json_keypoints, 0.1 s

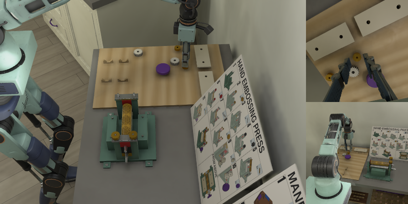R 691 107 63, -1 0 -100, -18 -98 0, 38. Base. Camera 575 -966 1046, -1 65 -76, 100 -2 -3
{"arm": {"points": [692.1, 107.1, 183.2, 696.5, 135.6, 63.1, 685.9, 78.9, 63.2]}, "base": [0.0, 0.0, 0.000]}

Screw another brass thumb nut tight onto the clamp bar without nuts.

{"arm": {"points": [691.8, 107.5, 177.1, 696.3, 135.9, 57.1, 685.3, 79.3, 57.1]}, "base": [0.0, 0.2, 0.000]}
